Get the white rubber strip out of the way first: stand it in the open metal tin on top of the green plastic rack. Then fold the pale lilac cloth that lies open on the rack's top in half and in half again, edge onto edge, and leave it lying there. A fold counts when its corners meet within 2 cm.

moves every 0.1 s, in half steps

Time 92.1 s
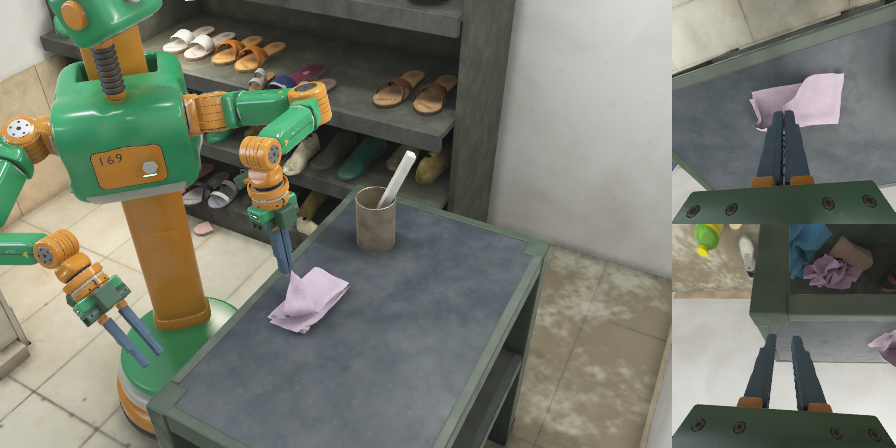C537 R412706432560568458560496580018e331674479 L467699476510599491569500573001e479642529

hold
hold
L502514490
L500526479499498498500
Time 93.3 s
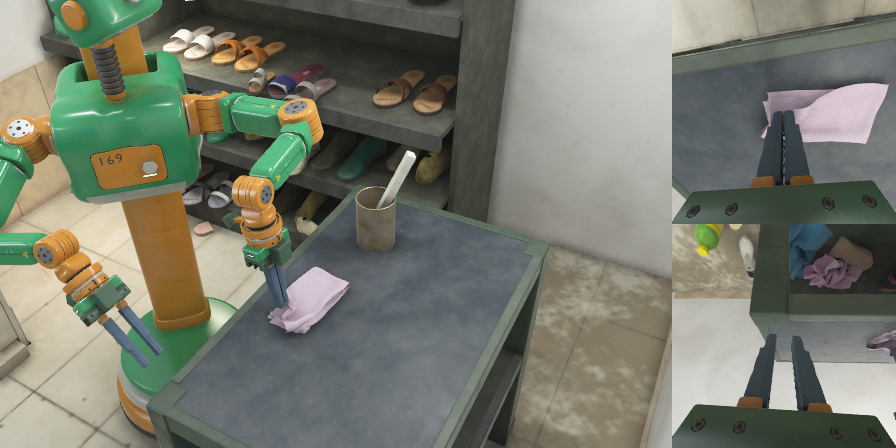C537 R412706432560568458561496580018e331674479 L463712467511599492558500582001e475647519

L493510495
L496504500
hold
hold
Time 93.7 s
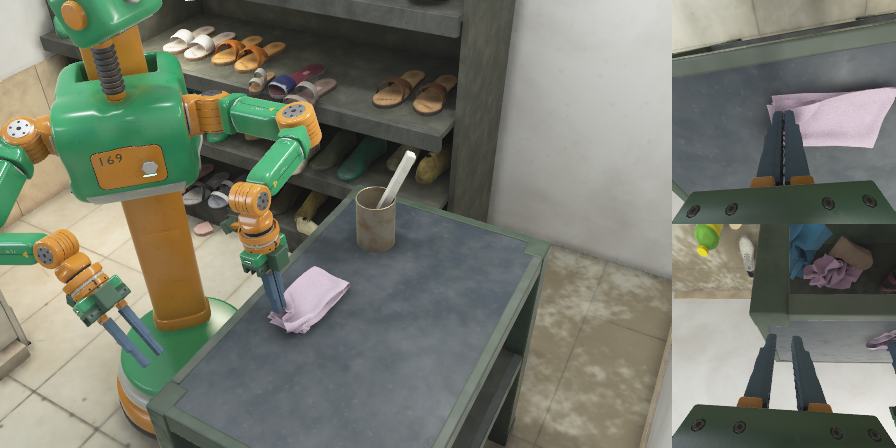C537 R412706432560568458560496580018e330674479 L462714466512599492558500582001e474647518

L497504499
L496510500
L494514501
L493512499500500500519
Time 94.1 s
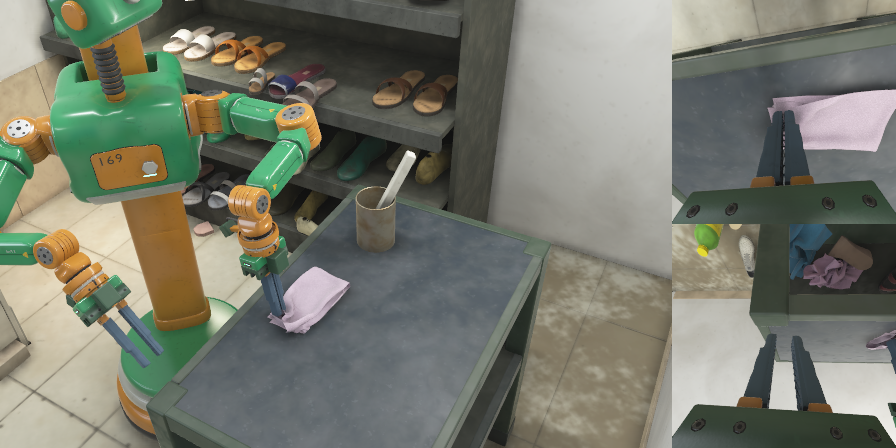C537 R412706432560568458560496580018e330674479 L462716466512599492558500582001e474648518

L493508495
L490502489500500500512
L489500488
L490498489
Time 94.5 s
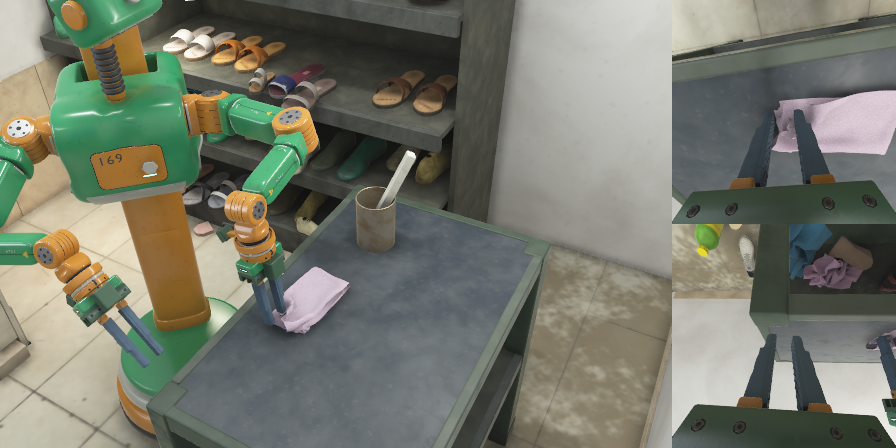C537 R412706432560568458560496580018e330674479 L460717464512599492558499582024e472649515

L490498489
L489498488
L490498489
L492496493498500501505
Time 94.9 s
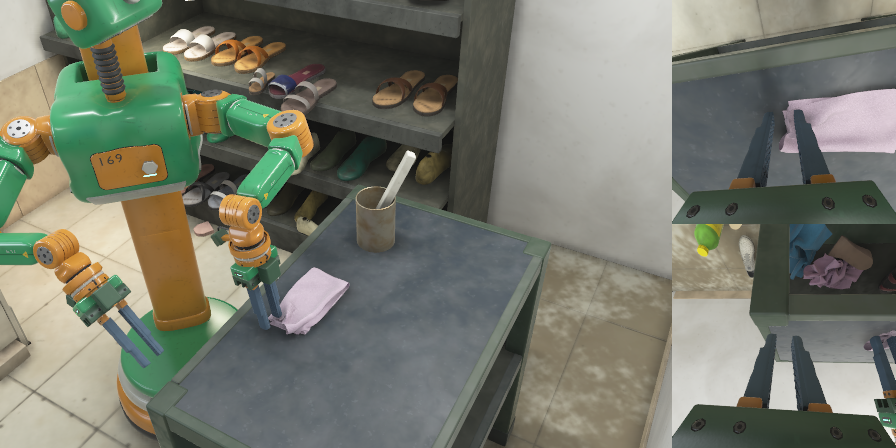C537 R412706432560568458560496580018e330674479 L458717461512599492558499582024e470649513

L495480496
L497462495500500500516
L498454492
L495456491
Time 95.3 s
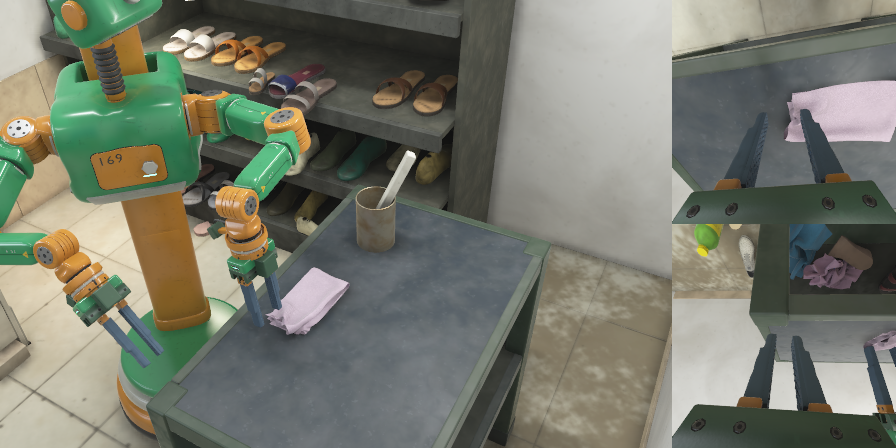C537 R412706432560568458560496580018e330674479 L458710460511599492558500582040e469647512

L496472493
hold
hold
hold
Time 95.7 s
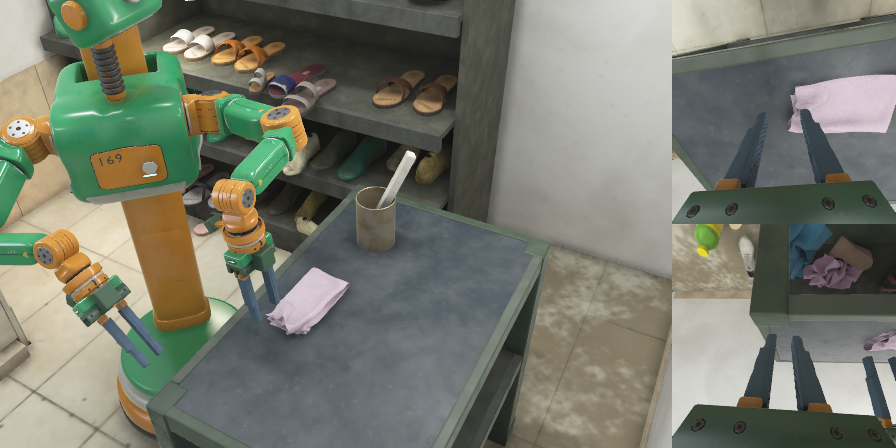C537 R412706432560568458560496580018e330674479 L458707458511599492558500582040e468645511

L487512509e497496499
L475524513
L473530514
L481532510
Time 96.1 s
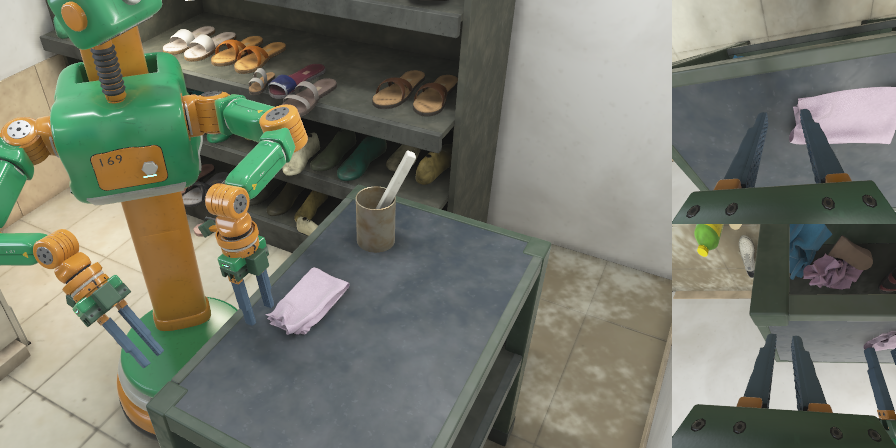C537 R412706432560568458560496580018e331674479 L454711460512599492558500582040e468645511

L491530505
L497526499
L502520495
L503512494
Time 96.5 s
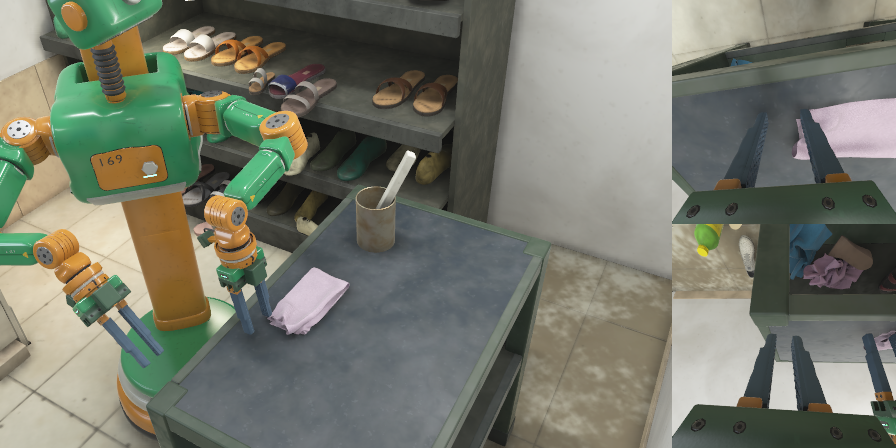C537 R412706432560568458560496580018e331674479 L453717460512599492558500582040e468648510

L502508495
L501506497
hold
hold
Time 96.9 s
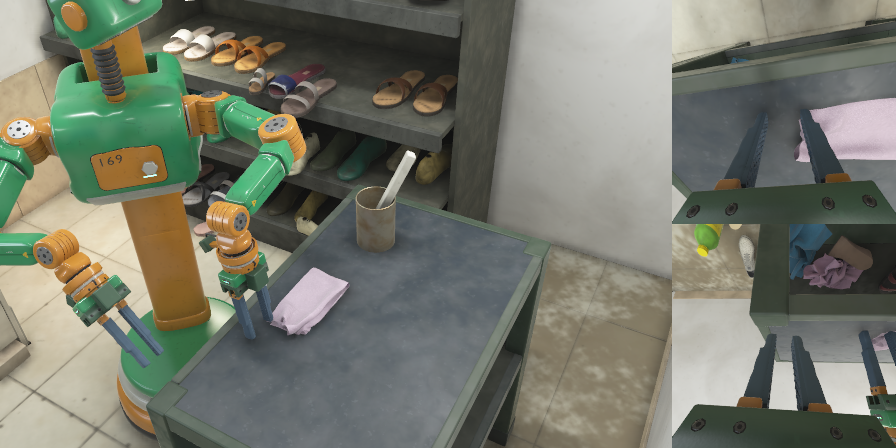C537 R412706432560568458560496580018e330674479 L453718459511599492558500582040e467649510

hold
R499500503500500500520 L499478503
R499500503500500500540 L498456501500500500523
R499498503498500501537 L497434499
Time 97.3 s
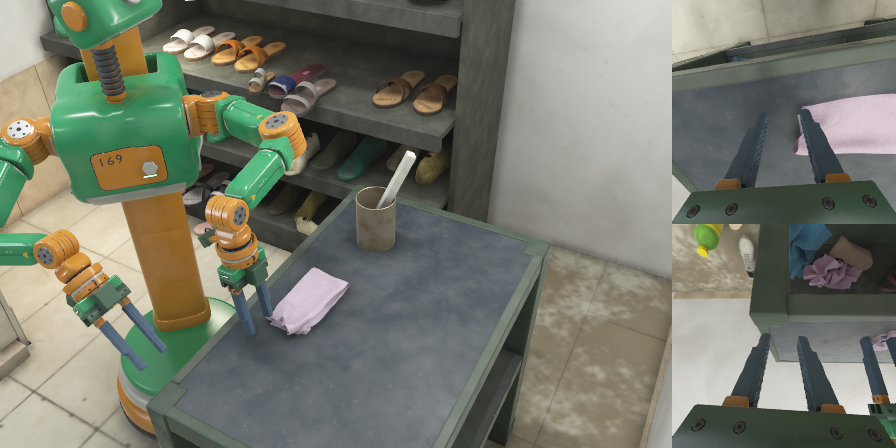C537 R412706432560568458560496580033e330674479 L454715459511599492558500582040e467647510

R498498501498500501536 L495426498500500500537
L495432498
L495446498
L497470499
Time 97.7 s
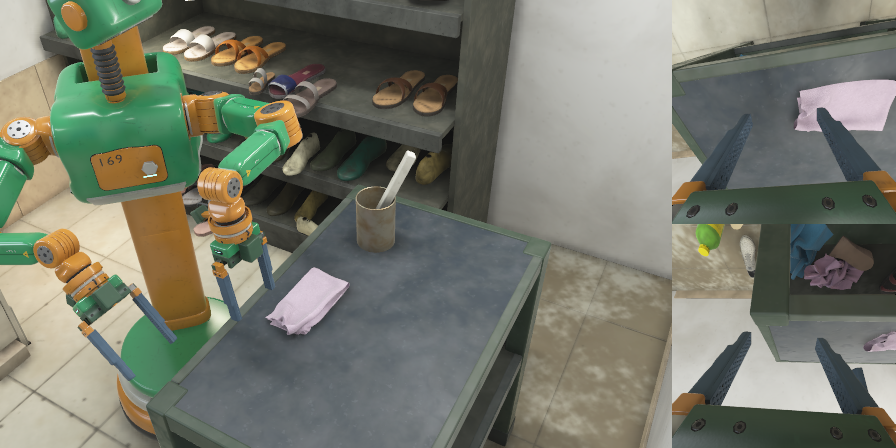C537 R412706432559568458560497580080e331674479 L453700458511599492558500582080e466642510

L498488501
hold
hold
L491484516
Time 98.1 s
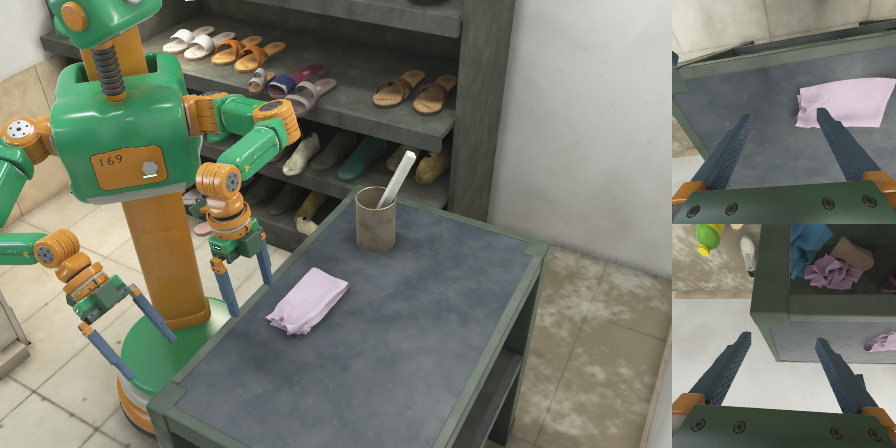C537 R412706432559568458560497580080e331674479 L453699458511599492558500582080e465641510

L482466530
L474450541e505468518
L471444544
L476452540
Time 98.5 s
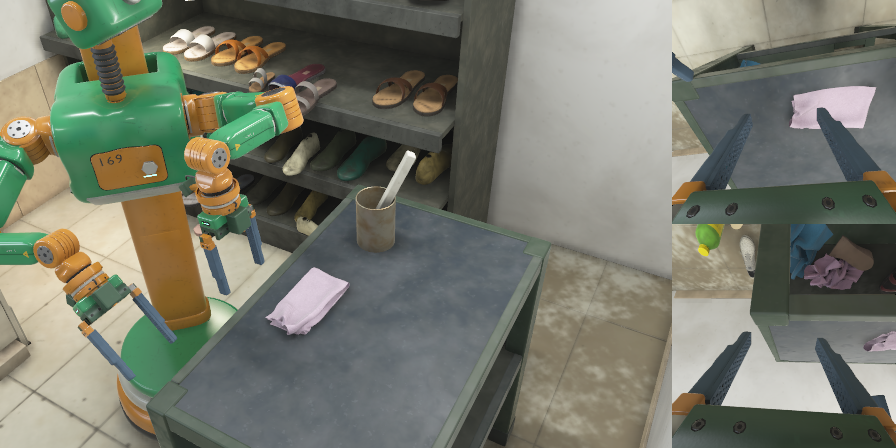C537 R412706432559568458560497580080e331674479 L448690465511599492558500582080e467635514

L481466528
L491482516
hold
L499500503500500500500
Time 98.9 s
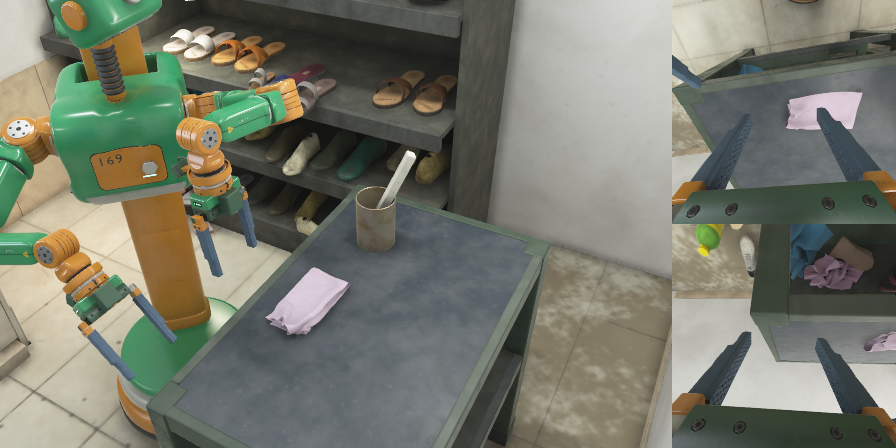C537 R412706432559568458560497580080e331674479 L446685469511599492558500582080e467633516

hold
hold
hold
hold
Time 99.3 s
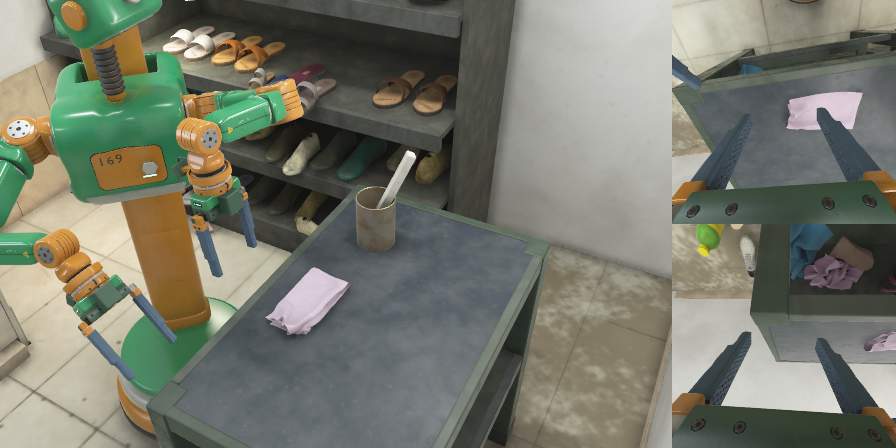C537 R412706432559568458560497580080e331674479 L446685469511599492558500582080e467633516

hold
hold
hold
hold
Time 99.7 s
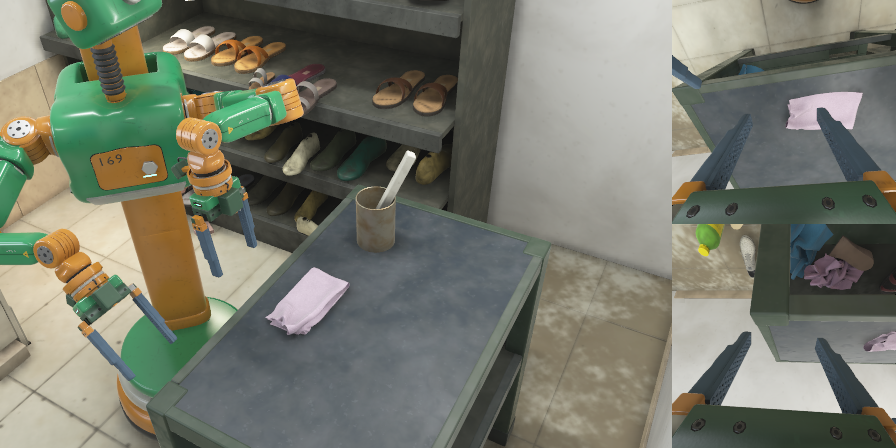C537 R412706432559568458560497580080e331674479 L446685469511599492558500582080e467633516

hold
hold
hold
hold
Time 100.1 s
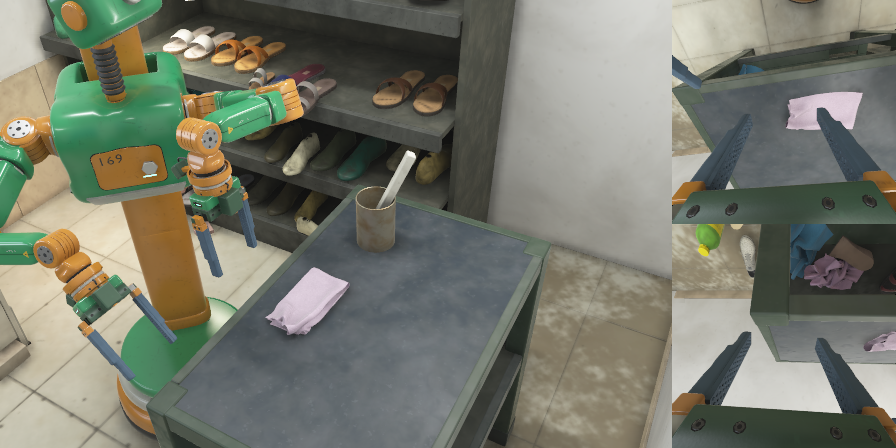C537 R412706432559568458560497580080e331674479 L446685469511599492558500582080e467633516

hold
hold
hold
hold
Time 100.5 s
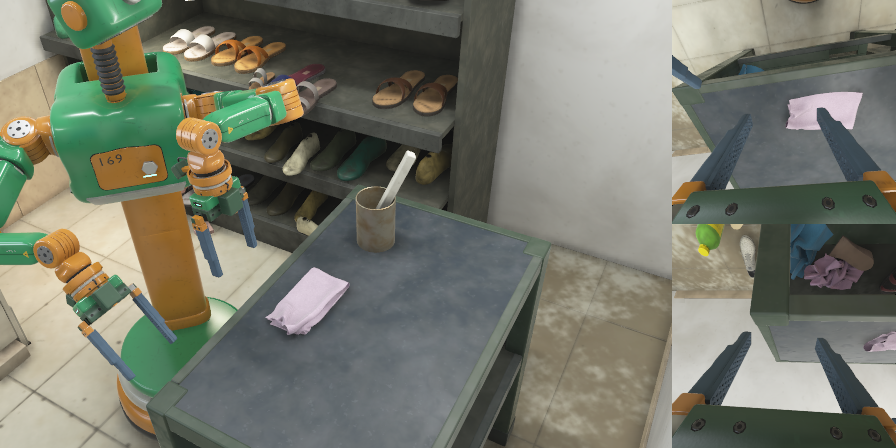C537 R412706432559568458560497580080e331674479 L446685469511599492558500582080e467633516

done
